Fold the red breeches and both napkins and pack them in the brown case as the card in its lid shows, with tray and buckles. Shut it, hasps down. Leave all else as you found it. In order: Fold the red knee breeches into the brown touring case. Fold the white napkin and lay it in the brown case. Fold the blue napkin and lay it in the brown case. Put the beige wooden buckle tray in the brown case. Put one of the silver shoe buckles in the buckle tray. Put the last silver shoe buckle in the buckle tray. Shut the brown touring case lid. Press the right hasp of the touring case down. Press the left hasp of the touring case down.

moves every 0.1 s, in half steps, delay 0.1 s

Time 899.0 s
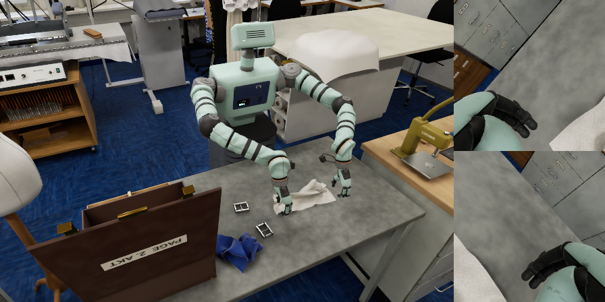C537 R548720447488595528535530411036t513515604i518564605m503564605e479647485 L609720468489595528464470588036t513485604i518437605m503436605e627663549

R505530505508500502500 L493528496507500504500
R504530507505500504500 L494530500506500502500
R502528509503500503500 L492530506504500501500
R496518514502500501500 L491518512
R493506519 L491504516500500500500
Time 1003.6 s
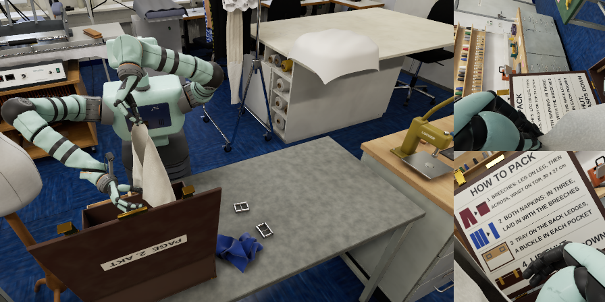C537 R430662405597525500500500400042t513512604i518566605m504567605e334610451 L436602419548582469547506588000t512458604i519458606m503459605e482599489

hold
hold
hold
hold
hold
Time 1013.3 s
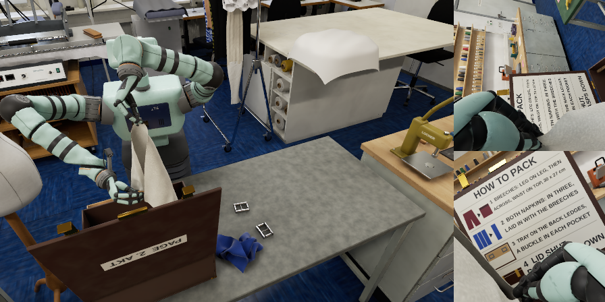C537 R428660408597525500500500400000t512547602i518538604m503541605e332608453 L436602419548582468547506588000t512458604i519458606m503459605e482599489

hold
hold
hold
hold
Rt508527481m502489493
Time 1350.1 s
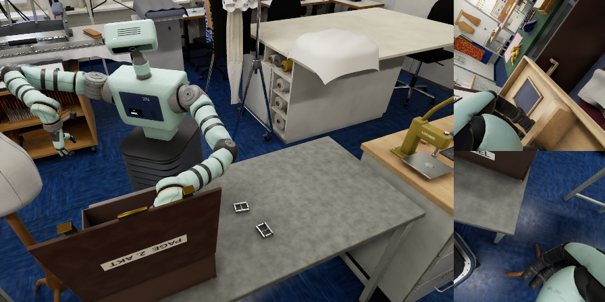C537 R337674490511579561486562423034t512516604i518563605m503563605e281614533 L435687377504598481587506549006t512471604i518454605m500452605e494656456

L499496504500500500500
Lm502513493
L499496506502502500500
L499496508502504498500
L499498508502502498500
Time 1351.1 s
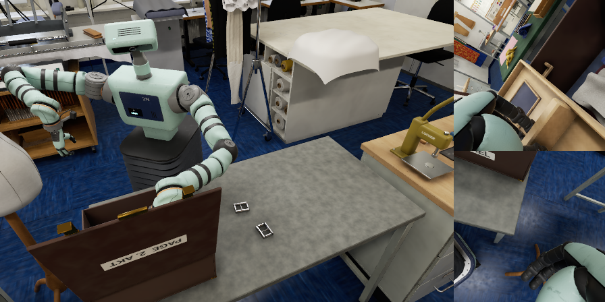C537 R337674490511579561486562423034t512516604i518563605m503563605e281614533 L435688379505599484589503546006t513471604i518453605m500453604e494656455

hold
hold
hold
Lt503466481m500513493
L499496504500502500500
hold
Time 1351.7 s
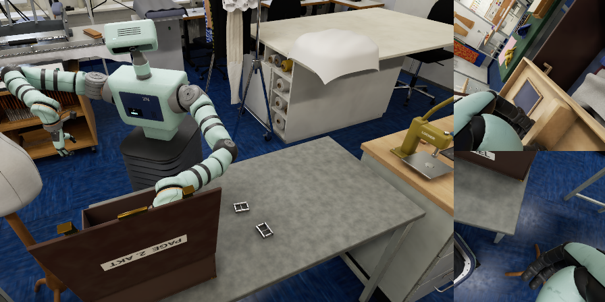C537 R337674490511579561486562423034t512516604i518563605m503563605e281614533 L435688379505599484589503546006t513471604i519453605m503452605e494656455

hold
L499494504
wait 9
Lt502466481i497525486
hold
hold
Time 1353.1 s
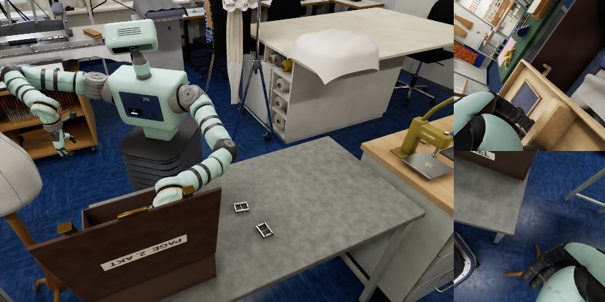C537 R337674490511579561486562423034t512516604i518563605m503563605e281614533 L435688379505599484589503545006t513471604i518453605m501453604e493656455

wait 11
L500496502
hold
L500496502500502500500
hold
L502496502502502500500m503514492
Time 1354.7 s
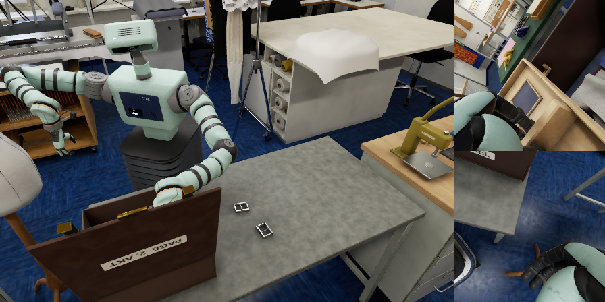C537 R337674490511579561486562423034t512516604i518563605m503563605e281614533 L435688379505599484590503544006t512471604i518454605m501453604e493656455

hold
L500496502500502500500m502513493
L500498502i498524486m498511495
L500498502500502500500t504465481m496509496
hold
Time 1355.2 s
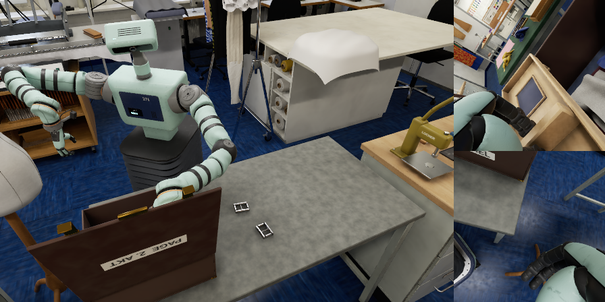C537 R337674490511579561486562423034t512516604i518563605m503563605e281614533 L435688379504599485590503543006t510472604i518455605m507452605e493656455

L498498502m499512494
L498502500
L500504500
L500504500t507465481
L498506502
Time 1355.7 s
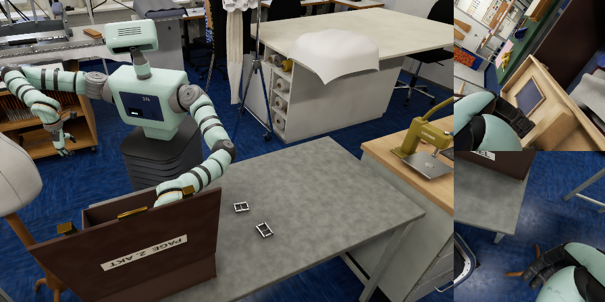C537 R337674490511579561486562423034t512516604i518563605m503563605e281614533 L435690379504599485591503542006t510472604i517454605m506452605e492656455

L500506502
L500506502
L500504502
L500504502
L500504502
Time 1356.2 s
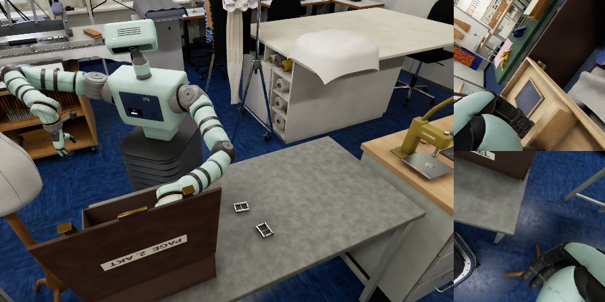C537 R336674490511579561486562423034t512516604i518563605m503563605e281614533 L435692378504599485591503542006t511472604i517454605m506453605e492658455

L502502502
L502502502
L502504502
L500502502t507465480
L500500502
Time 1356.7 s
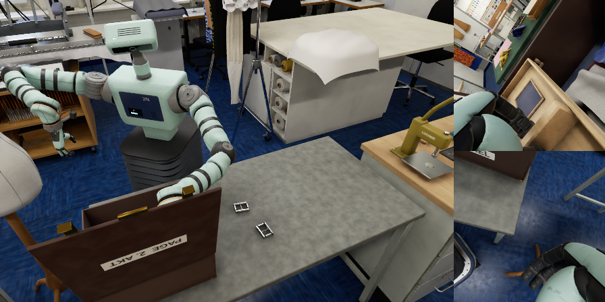C537 R337674490511579561486562423034t512516604i518563605m503563605e281614533 L435694378504599485591503542006t511472604i517454605m506453605e492659455

hold
L502498502
hold
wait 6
Lt507465480m498512493
hold
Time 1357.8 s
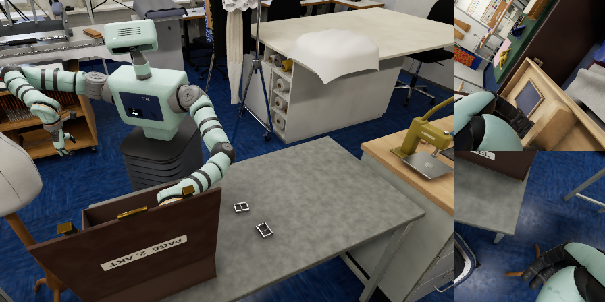C537 R337674490511579561486562423034t512516604i518563605m503563605e281614533 L435695378504599485591503542006t512472604i517454605m506453605e491659455

hold
hold
hold
hold
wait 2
L499498504
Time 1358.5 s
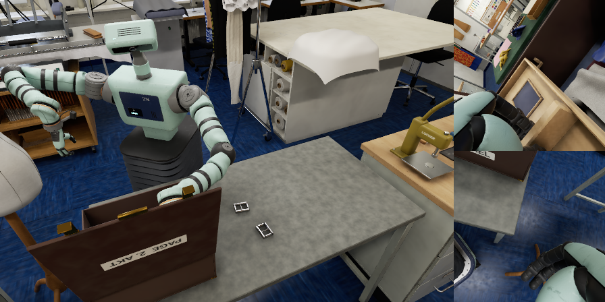C537 R337674490511579561486562423034t512516604i518563605m503563605e281614533 L435695378504599485591503542006t512472604i517454605m504453604e491659455

L499500504500500502500
L500502502
L500502502
L499502504
L499502504502498500500
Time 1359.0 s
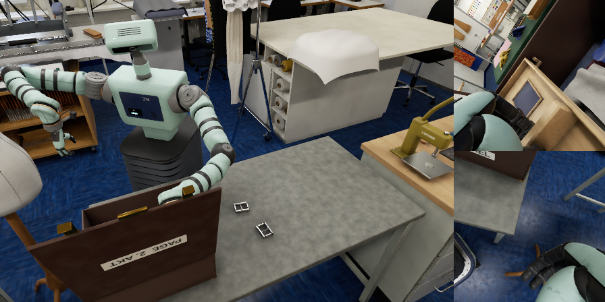C537 R337674490511579561486562423034t512516604i518563605m503563605e281614533 L435697378503599485591503542006t512472604i517454605m504453604e491660455

L500502502
L500502502500500502500
L499502504
L499502504
L499502504
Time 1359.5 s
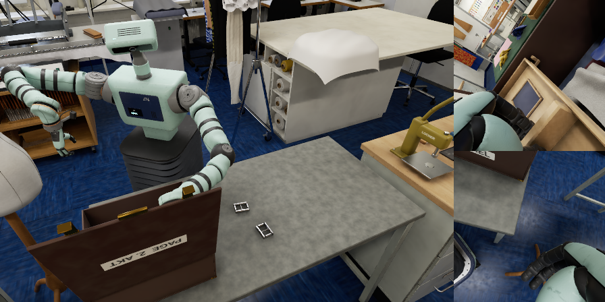C537 R337674490511579561486562423034t512516604i518563605m503563605e281614533 L435698378502599486590504543006t512472604i517454605m504453604e491661456

L500502502
L500502502
L501502504t508465480m500511494
L501502504
L500496502
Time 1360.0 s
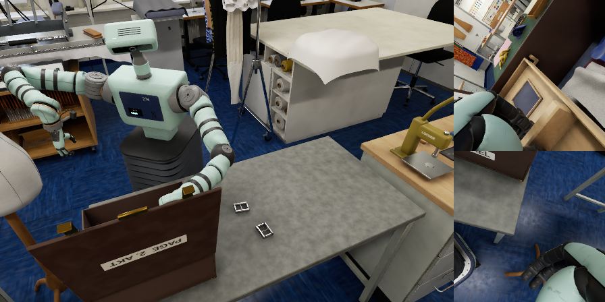C537 R337674490511579561486562422034t512516604i518563605m503563605e281614533 L435699378502599486590504543006t512472604i517454605m504453604e491662456

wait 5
Lt506472487i499519490m500508496
Lt502490497i500507498m500503499
Lt500501500i500499500m500499500
Lt500501500
Lt500501500i499499500m500498500
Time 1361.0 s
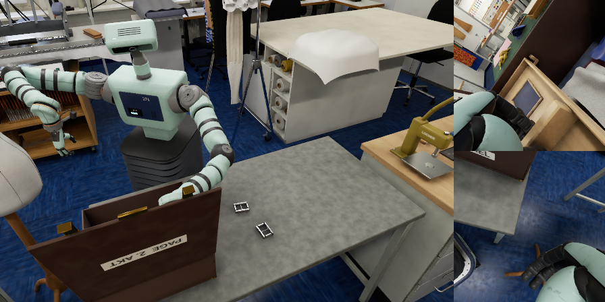C537 R337674490511579561486562423034t512516604i518563605m503563605e281614533 L435699378502599486590504543008t512473604i518453606m503452605e491661456

Lt500502500i500498500m500498500
Lt500505500i500493500m500494500
Lt501509499i500488499m500490500
Lt501506500i500490500
hold
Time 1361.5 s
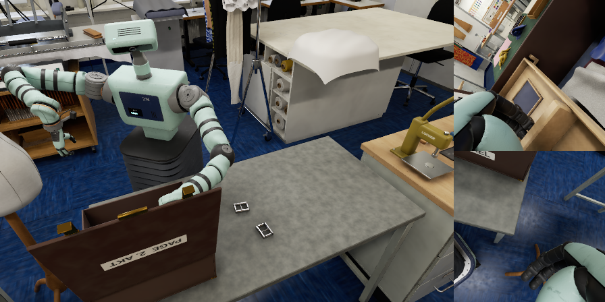C537 R337674490511579561486562423034t512516604i518563605m503563605e281614533 L435699378502599486590504543024t512480604i517444605m503444605e491661456

Lt500500501
Lt500499500
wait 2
L501482504i501500500
L501466504
L499460506
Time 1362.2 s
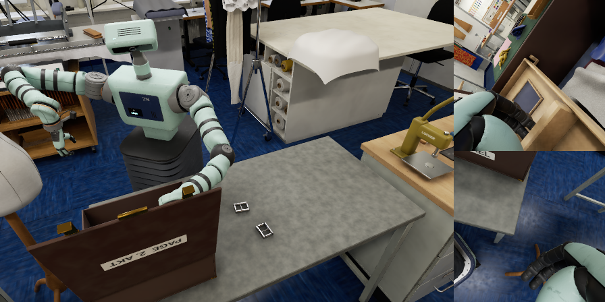C537 R337674490511579561486562423034t512516604i518563605m503563605e281614533 L435698378502599486590504543028t513481604i517440606m503440605e491661456

L499460506
L501460504
L501464504
L499476504
hold
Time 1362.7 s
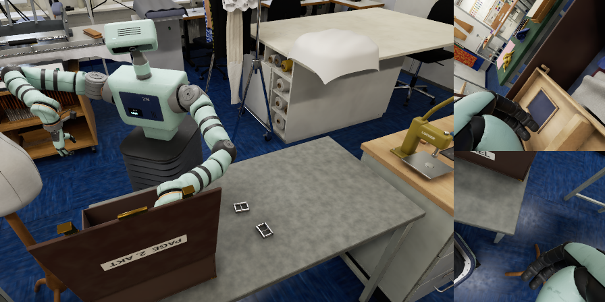C537 R337674490511579561486562423034t512516604i518563605m503563605e281614533 L435688379502599486590504543028t513481604i518440606m503440605e493656455

hold
hold
hold
L511490508500502500500t500503500i500497499m501497500
L522482516502502498500t500509500i500492499m501492500
L535476526504504499500t500508500i500492500
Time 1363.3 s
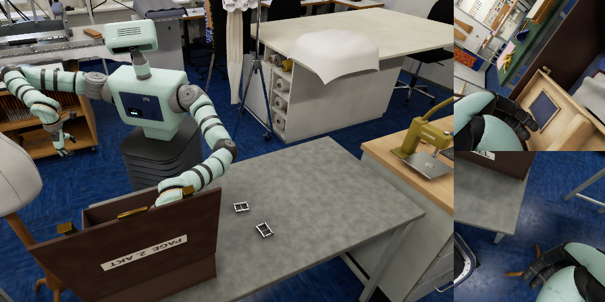C537 R336674490511579561486562423034t512516604i518563605m503563605e281614533 L436686380503599486591504542031t513482604i518439605m503439605e494656455

L547470534504504499500
L556468543506506499500
L563470548506506499500t500502500m500498500
L567480551506506499500t500507500i500494500m500493500
L567488553506506499500t500510500i500490500m500490500
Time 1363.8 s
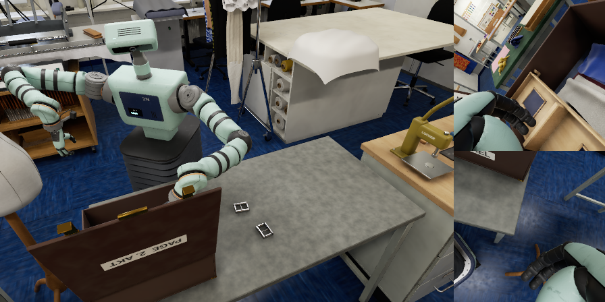C537 R337674490511579561486562423034t512516604i518563605m503563605e281614533 L451679390503599490592501538046t513490604i518432605m504432605e506651462

L564496556506506501500
L566500559506506501500
L565504563504506501500
L563504564504506501500
L563506566504506501500
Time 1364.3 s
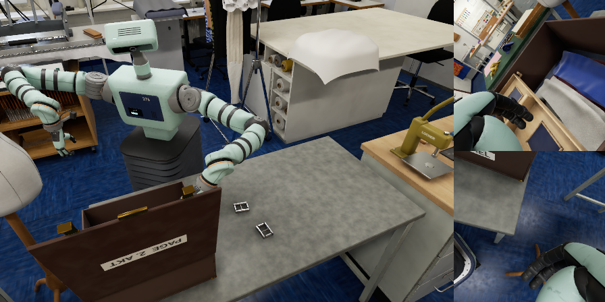C537 R337674490511579561486562423034t512516604i518563605m503563605e281614533 L469680406503600493594500533064t513499604i518422605m504422605e522646477

L562508568504506501500
L562508568504504501500
L558508568506504501500t500502500i500498500m500498500
L552510567506506501500t500507500i500493500m500493500e523488560
L551514564504506501500e523532560
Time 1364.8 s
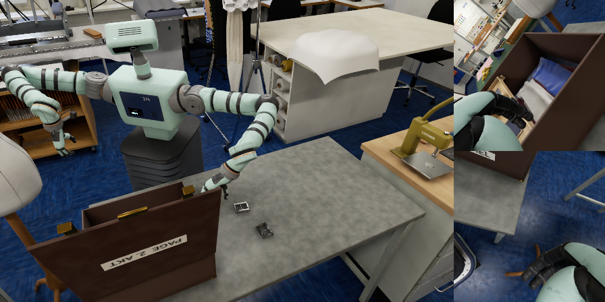C537 R337674490511579561486562423034t512516604i518563605m503563605e281614533 L485682424501600495596500528067t513500604i518421605m504421605e533634496

Re500500498 L554520567504506501500e522544564
L554524569504506499500
L552534571504506499500
L550544572504506501500
L545550566504504501500
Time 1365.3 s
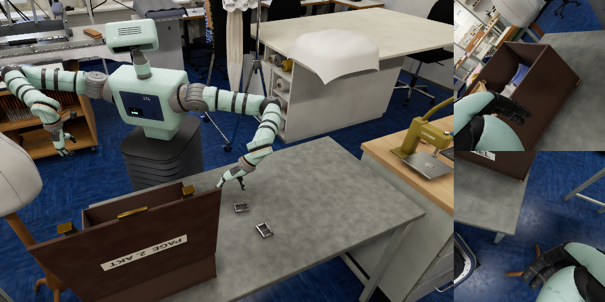C537 R337674490511579561486562423034t512516604i518563605m503563605e281614533 L500690442500600497597500523078t513506604i518415605m504415605e539645514

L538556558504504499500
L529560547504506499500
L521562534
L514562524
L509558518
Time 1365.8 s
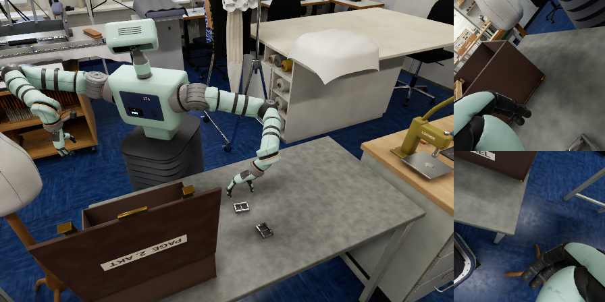C537 R337674490511579561486562423034t512516604i518563605m503563605e281614532 L508707455500600500598500519078t513506604i518415605m504415605e539656528

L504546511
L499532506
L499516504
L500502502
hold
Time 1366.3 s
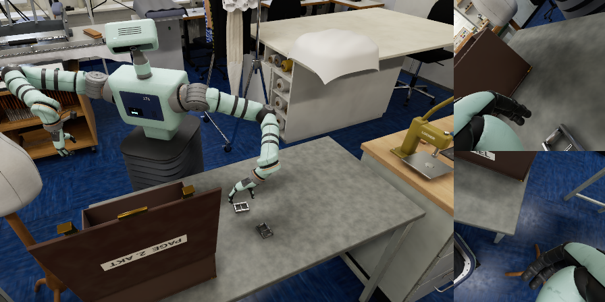C537 R337674490511579561485562423034t512516604i518563605m503563605e281614532 L509718457500600500598500519078t513506604i518415605m504415605e537662529

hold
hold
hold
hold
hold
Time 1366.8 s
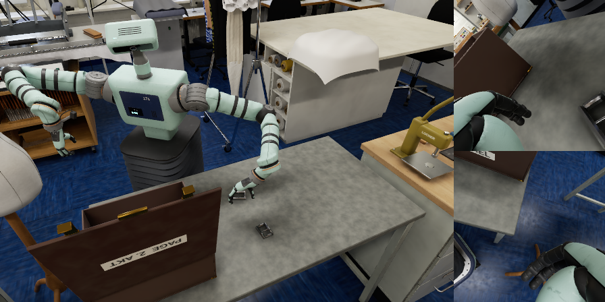C537 R337674490511579561485562423034t512516604i518563605m503563605e281614532 L509718457500600500598500519078t513506604i518415605m504415605e537662529

L498496516500504500500
L495498530500510500500
L494498542500514500500
L492498549500516500500
L493502547500516500500
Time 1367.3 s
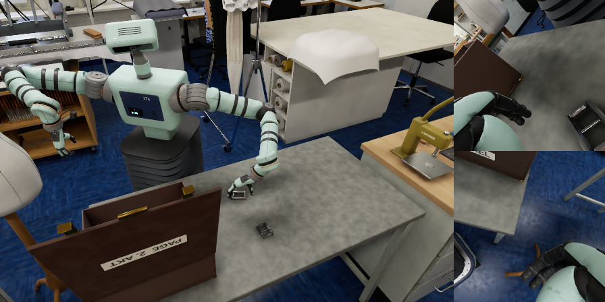C537 R337674490511579561485562423034t512516604i518563605m503563605e281614532 L508718463500600500599500511078t513506604i518415605m504415605e537662533

L496504542500516500500
L497512534500516500500
L496522528500512500500
L497526520502508500500
L498524512502506500500
